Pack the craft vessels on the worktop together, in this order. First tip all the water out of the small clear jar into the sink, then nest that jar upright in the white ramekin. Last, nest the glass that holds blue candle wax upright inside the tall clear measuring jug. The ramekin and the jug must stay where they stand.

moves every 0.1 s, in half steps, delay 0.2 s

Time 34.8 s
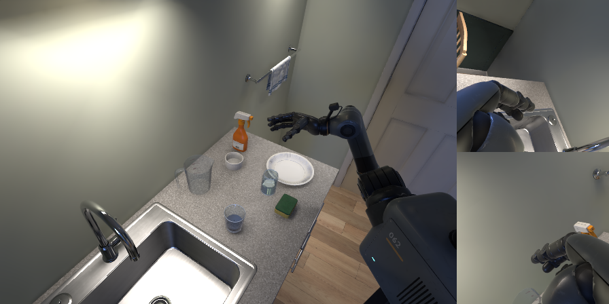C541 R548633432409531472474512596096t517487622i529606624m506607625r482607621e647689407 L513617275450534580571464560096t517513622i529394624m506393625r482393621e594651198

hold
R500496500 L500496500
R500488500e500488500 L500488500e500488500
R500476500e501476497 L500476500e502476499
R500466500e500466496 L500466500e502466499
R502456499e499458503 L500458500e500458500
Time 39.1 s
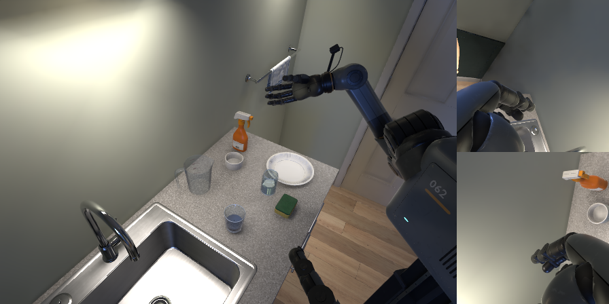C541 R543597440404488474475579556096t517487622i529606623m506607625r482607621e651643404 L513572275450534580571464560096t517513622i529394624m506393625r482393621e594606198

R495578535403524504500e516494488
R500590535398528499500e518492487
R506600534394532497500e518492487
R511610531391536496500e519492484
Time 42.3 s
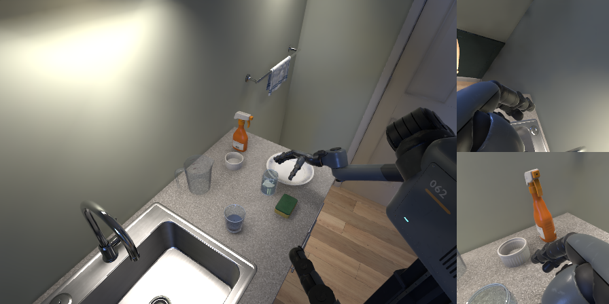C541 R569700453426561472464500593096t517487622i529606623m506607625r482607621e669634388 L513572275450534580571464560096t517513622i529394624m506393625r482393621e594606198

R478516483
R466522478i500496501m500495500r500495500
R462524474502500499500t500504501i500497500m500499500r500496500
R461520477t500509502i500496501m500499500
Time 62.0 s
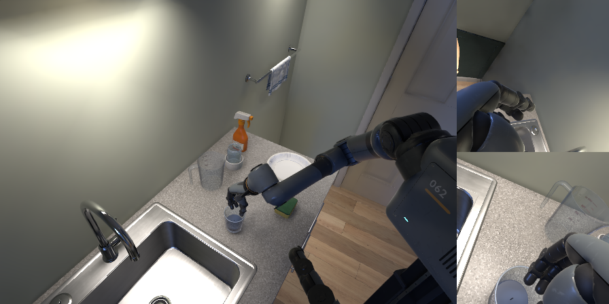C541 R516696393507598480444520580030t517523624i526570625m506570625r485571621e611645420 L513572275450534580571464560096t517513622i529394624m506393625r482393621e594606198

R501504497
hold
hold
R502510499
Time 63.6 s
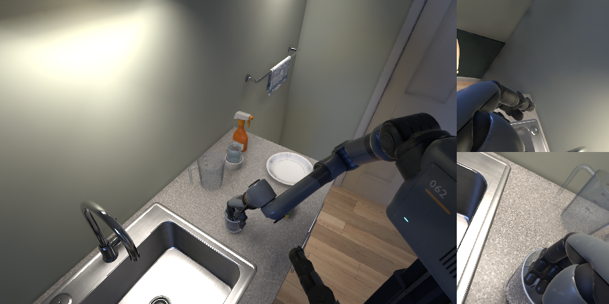C541 R517708389508598481443520580030t517523624i526570625m506570625r485570621e609648417 L513572275450534580571464560096t517513622i529394624m506393625r482393621e594606198

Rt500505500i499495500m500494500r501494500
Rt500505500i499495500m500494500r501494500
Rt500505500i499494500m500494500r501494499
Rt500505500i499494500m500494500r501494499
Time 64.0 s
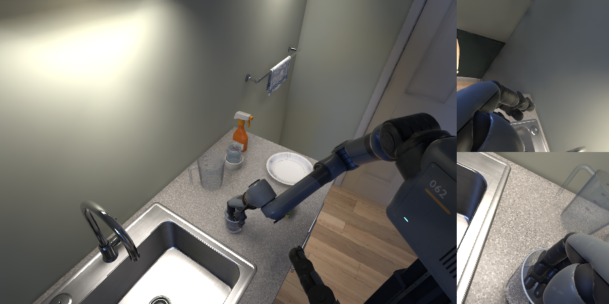C541 R517708390508598481443520580016t517531624i525563625m506562625r486562621e609648417 L513572275450534580571464560096t517513622i529394624m506393625r482393621e594606198

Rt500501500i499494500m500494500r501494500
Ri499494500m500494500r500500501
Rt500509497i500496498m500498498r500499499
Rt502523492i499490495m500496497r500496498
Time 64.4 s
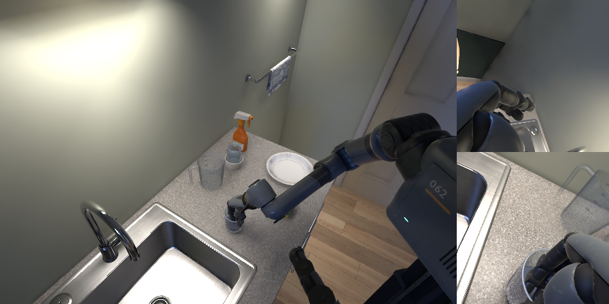C541 R517708390508598481443520580007t517533624i524557625m506555625r487556621e609648417 L513572275450534580571464560096t517513622i529394624m506393625r482393621e594606198

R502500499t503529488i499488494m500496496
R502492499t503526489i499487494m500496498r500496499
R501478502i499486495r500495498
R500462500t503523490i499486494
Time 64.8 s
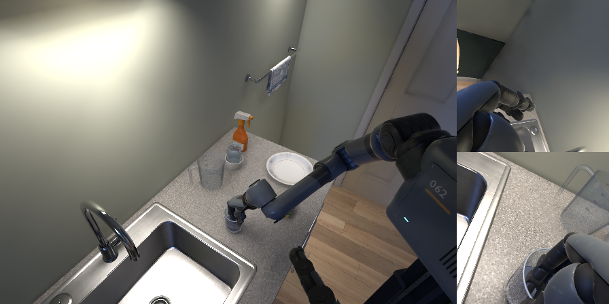C541 R517708389508598481443520580001t517537623i524556624m506552623r487557621e609648417 L513572275450534580571464560096t517513622i529394624m506393625r482393621e594606198

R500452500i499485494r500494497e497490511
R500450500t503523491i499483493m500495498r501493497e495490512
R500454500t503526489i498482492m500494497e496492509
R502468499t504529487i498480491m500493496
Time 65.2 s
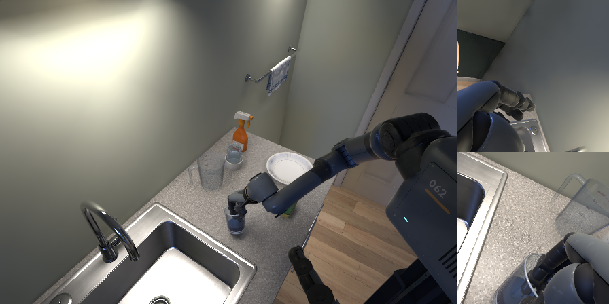C541 R517700390508598481443520580000t517539622i524557625m506552623r487557621e609647419 L513572275450534580571464560096t517513622i529394624m506393625r482393621e594606198

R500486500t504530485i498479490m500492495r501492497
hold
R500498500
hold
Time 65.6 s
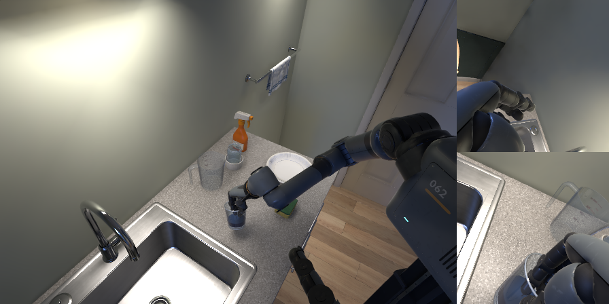C541 R517695390508598481443520580000t517539623i524557625m506552623r487557621e609646420 L513572275450534580571464560096t517513622i529394624m506393625r482393621e594606198

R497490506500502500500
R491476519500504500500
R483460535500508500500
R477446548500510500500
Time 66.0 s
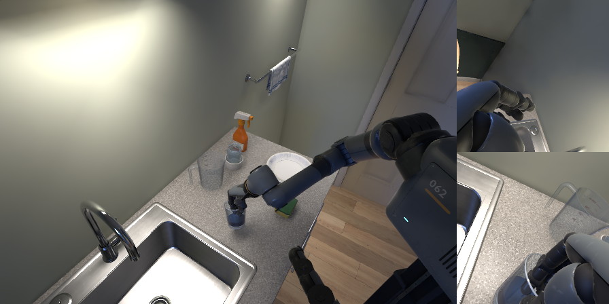C541 R516693391508598480444521580000t517540623i524557625m506552623r487557622e609646420 L513572275450534580571464560096t517513622i529394624m506393625r482393621e594606198

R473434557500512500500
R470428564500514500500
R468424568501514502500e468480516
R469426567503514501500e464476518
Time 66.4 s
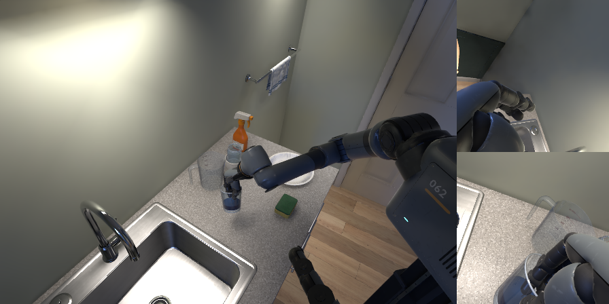C541 R511681402506598479451521585000t517540623i524557625m506552623r487557622e605644422 L513572275450534580571464560096t517513622i529394624m506393625r482393621e594606198

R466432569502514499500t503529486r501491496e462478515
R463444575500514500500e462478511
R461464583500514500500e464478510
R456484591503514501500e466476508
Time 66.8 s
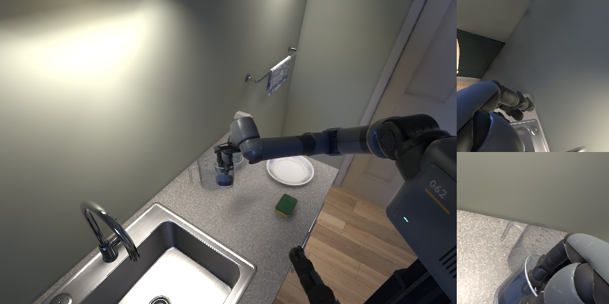C541 R503666417504598479460521589000t517539623i524557625m506552623r487557621e598639425 L513572275450534580571464560096t517513622i529394624m506393625r482393621e594606198

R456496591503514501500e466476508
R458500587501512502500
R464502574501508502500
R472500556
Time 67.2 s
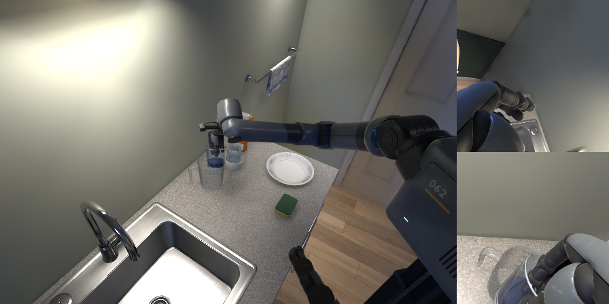C541 R494663437502598479470521593000t517539623i524557625m506552623r487557621e590634427 L513572275450534580571464560096t517513622i529394624m506393625r482393621e594606198

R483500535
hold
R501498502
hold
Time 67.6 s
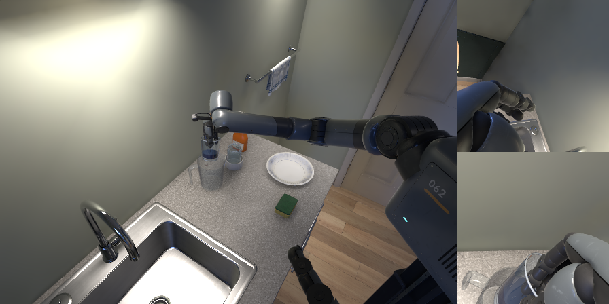C541 R488664448501598479472521594000t517539623i524557625m506552623r487557621e584631427 L513572275450534580571464560096t517513622i529394624m506393625r482393621e594606198

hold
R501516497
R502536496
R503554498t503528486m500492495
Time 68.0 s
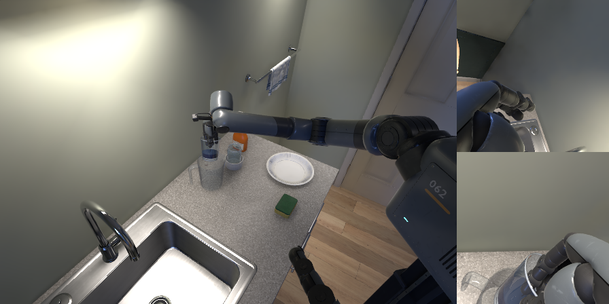C541 R488664448501598479472520594000t517539623i524557625m506552623r487557621e584631427 L513572275450534580571464560096t517513622i529394624m506393625r482393621e594606198

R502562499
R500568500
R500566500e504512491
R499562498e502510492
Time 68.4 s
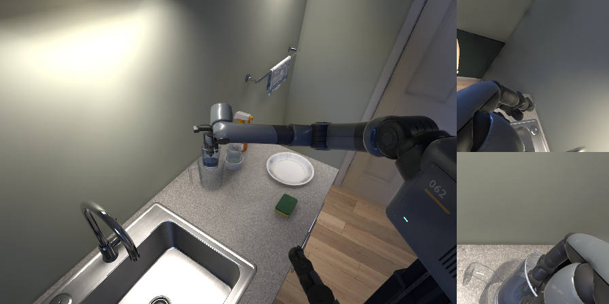C541 R489677447501598479472520594000t517539623i524557625m506552623r487557621e586634425 L513572275450534580571464560096t517513622i529394624m506393625r482393621e594606198

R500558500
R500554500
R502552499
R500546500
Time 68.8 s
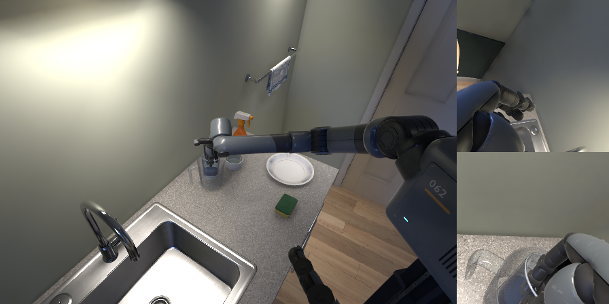C541 R489691447501598479472520594000t517539623i524557625m506552623r487557621e586637423 L513572275450534580571464560096t517513622i529394624m506393625r482393621e594606198

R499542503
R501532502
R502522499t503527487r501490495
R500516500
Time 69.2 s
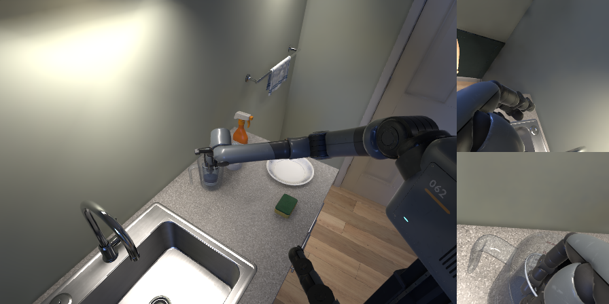C541 R489701448501598479472520594000t517539623i524557625m506552623r487557621e585640420 L513572275450534580571464560096t517513622i529394624m506393625r482393621e594606198

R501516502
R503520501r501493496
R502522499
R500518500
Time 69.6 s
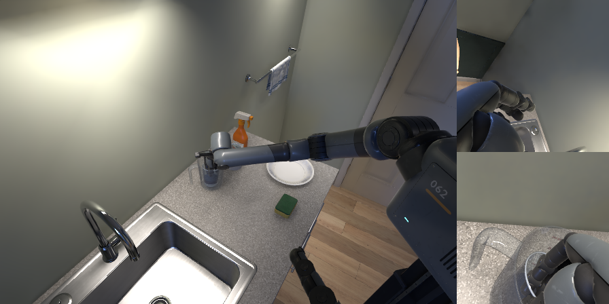C541 R489704448501598480472520594000t518538623i524556625m506551622r487555620e585641419 L513572275450534580571464560096t517513622i529394624m506393625r482393621e594606198

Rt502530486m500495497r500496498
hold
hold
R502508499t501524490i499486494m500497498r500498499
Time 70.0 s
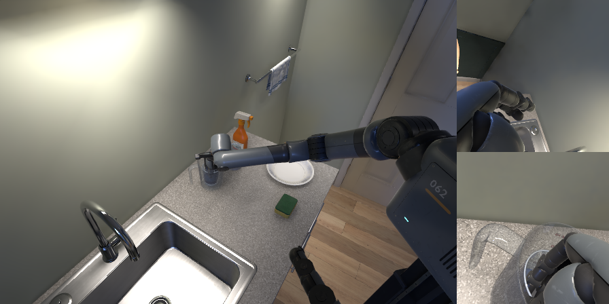C541 R489706448501598480472520594000t518537623i524555624m506550621r487554619e584641418 L513572275450534580571464560096t517513622i529394624m506393625r482393621e594606198

Rt500508497i500495498m500499499r500499500
Rt500499500i500501500m500501500r500501500
Rt500499500i500501500m500501500r500501500
R501504497t500499500i500502500m500502500r500502500
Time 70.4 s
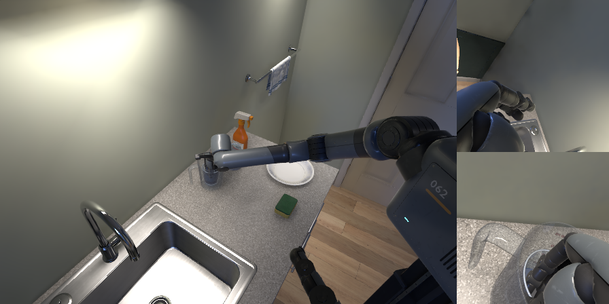C541 R489707448501598480472520594001t518536624i524555624m506550621r487555619e584641418 L513572275450534580571464560096t517513622i529394624m506393625r482393621e594606198

Rt500499499i500503500m500503500r500503500
R501500497500500500500t500497499i501506500m500506501r499506501
Rt499497499i501506500m500508502r499508501
Ri500503500m500507502r500506502
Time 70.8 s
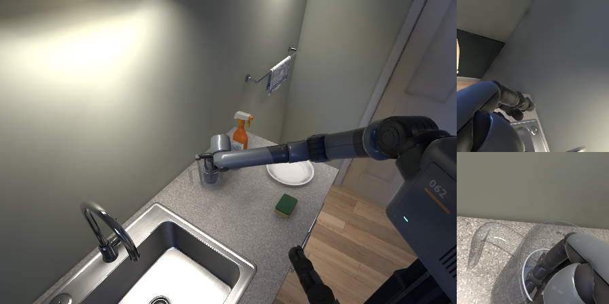C541 R489708448501598479472520594006t518533624i525558624m506553621r486557619e584641418 L513572275450534580571464560096t517513622i529394624m506393625r482393621e594606198

Rt499499500m500505502r500501501
R500494500t499500500
R499480503
R501462506m500501500
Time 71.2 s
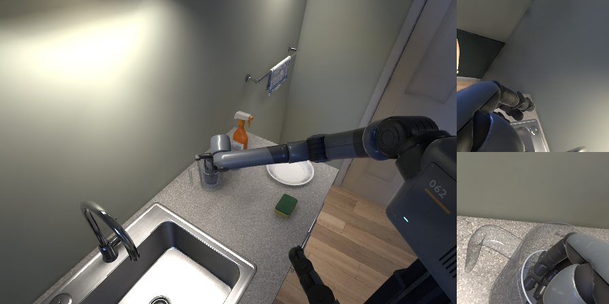C541 R489708448501598479472521594015t517530623i525562624m506561624r486563621e584641418 L513572275450534580571464560096t517513622i529394624m506393625r482393621e594606198

R500446507505500501500
R499438505509500504500t500502500e512484521
R502430499516500504500
R505424493522500506500
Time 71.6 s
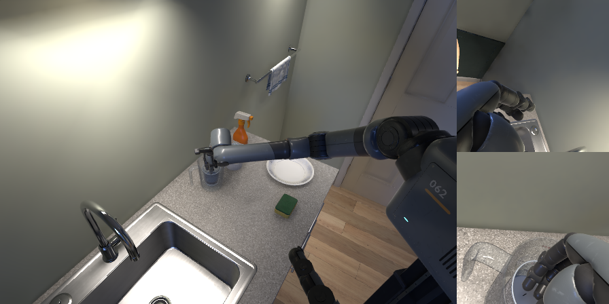C541 R488698449500598482472518594015t516530623i525562624m506562624r486562621e585640420 L513572275450534580571464560096t517513622i529394624m506393625r482393621e594606198

R506432490520500507500
R503448489516500504500
R501472495
R499492498
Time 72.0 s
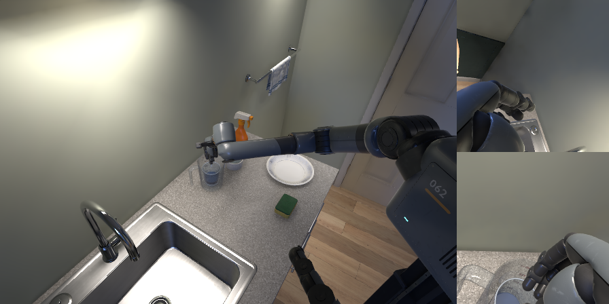C541 R489683448495600496471502596014t517532623i525562624m506562624r486562621e589637424 L513572275450534580571464560096t517513622i529394624m506393625r482393621e594606198

R500500500500500500500
R500502500
hold
R503496498t500496500i500504500m500504500r500504500
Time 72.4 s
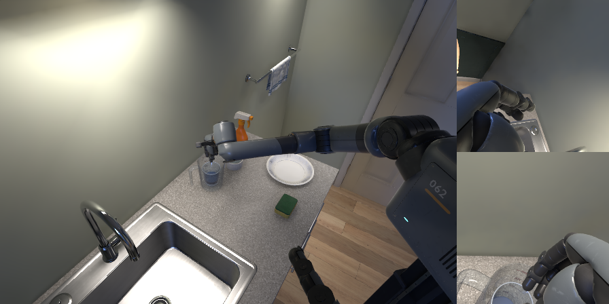C541 R489681448495600499472500596014t517532623i525562624m506562624r486562621e590637425 L513572275450534580571464560096t517513622i529394624m506393625r482393621e594606198

R516484491504500507500t500490500i501509500m500510500r499510500
R529474483508500514500t500485500i501514500m500515500r499511500
R545472474511500519500t500483500i502517500m500516500r499516500e564504514
R555472468514500524500t500482500i502518500m500518500r498517500e578504510
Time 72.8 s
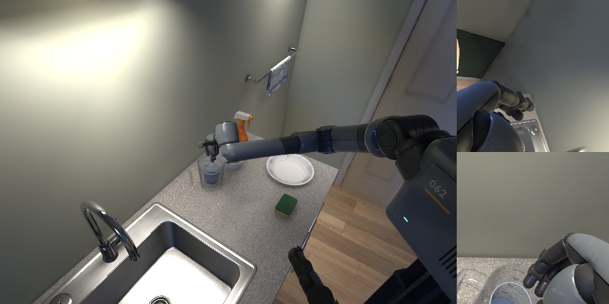C541 R491679446492600501472497596025t517526623i525568624m506568624r486568621e592637425 L513572275450534580571464560096t517513622i529394624m506393625r482393621e594606198

R560480465517500529500t500482500i502518500m500518500r498520500e585506503
R559488463518502531500t500482500i501514500m500518500r498519500
R556492465518502531500t500482499i501514500m500518500r498518500
R550494466516500528500t500485498i501511500m500514500r499514500
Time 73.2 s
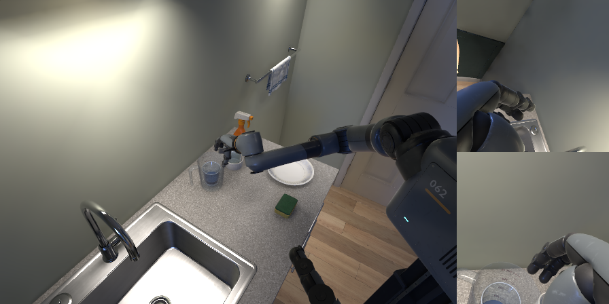C541 R502673440472595513474480594069t517504624i528590625m506590624r484590621e608638427 L513572275450534580571464560096t517513622i529394624m506393625r482393621e594606198

R540496474513500522500
R529498483509500516500i501505499
R516500491505500509500
hold
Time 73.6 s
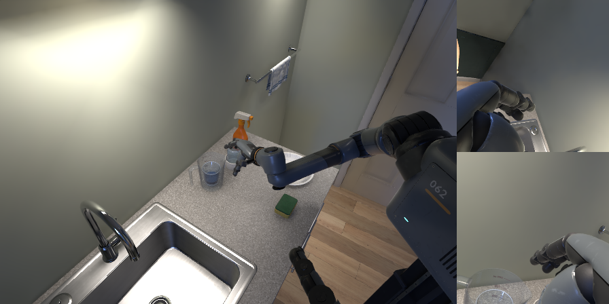C541 R512671434455586524480464591096t516487622i529604624m506606625r482606621e624640424 L513572275450534580571464560096t517513622i529394624m506393625r482393621e594606198

R500502500
hold
hold
hold
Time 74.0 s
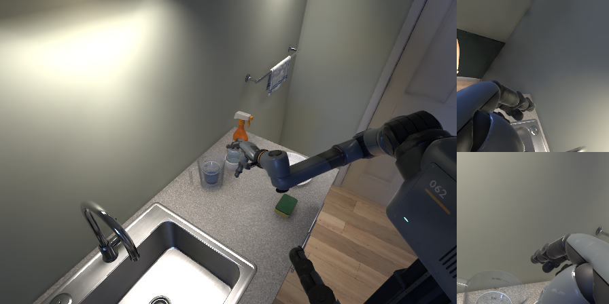C541 R513671433453585525481463591096t516487622i529606624m506607625r482607621e626640424 L513572275450534580571464560096t517513622i529394624m506393625r482393621e594606198

hold
hold
hold
hold
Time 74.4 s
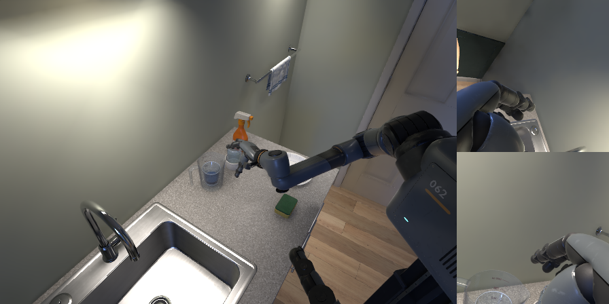C541 R513671433453585525481463591096t516487622i529606624m506607625r482607621e626640424 L513572275450534580571464560096t517513622i529394624m506393625r482393621e594606198

hold
hold
hold
hold
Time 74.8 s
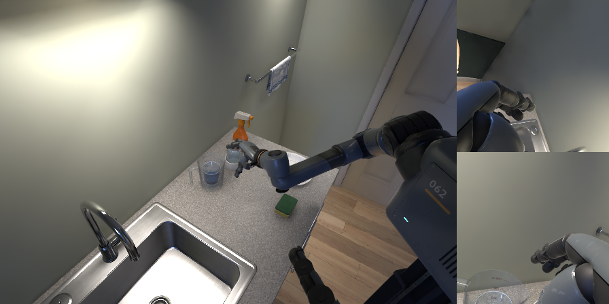C541 R513671433453585525481463591096t516487622i529606624m506607625r482607621e626640424 L513572275450534580571464560096t517513622i529394624m506393625r482393621e594606198

hold
hold
hold
hold
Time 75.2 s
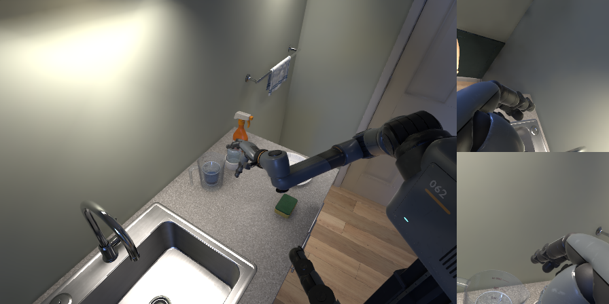C541 R513671433453585525481463591096t516487622i529606624m506607625r482607621e626640424 L513572275450534580571464560096t517513622i529394624m506393625r482393621e594606198

done
